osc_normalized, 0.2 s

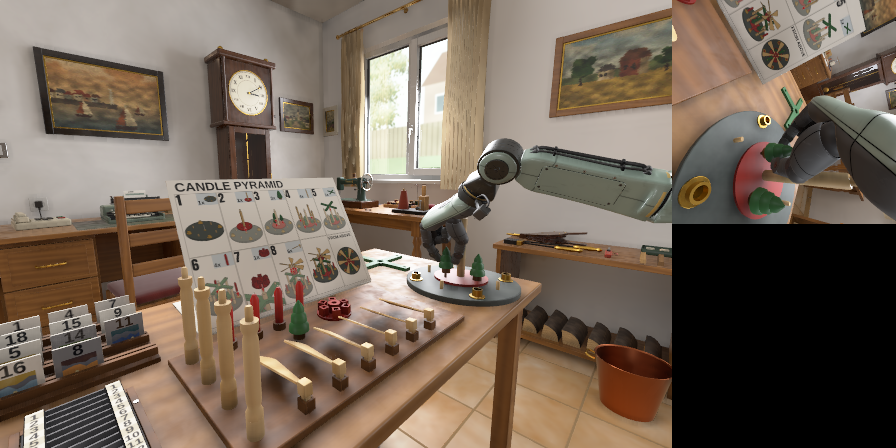R 489 217 76, 19 -35 -92, 87 50 -1, 11, tips 20 34 148, 22 74 150, 8 54 76, -14 52 67. Camera -105 724 273, 92 -35 -16, -35 -94 -1

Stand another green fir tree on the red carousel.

[-0.001, -0.002, -0.024, 0.000, 0.000, 0.000, 1.00, 0.000, 0.000, 0.000, 0.000, 0.000, 0.000, 0.000, 0.000, 0.000, 0.000, 0.000, 0.000]
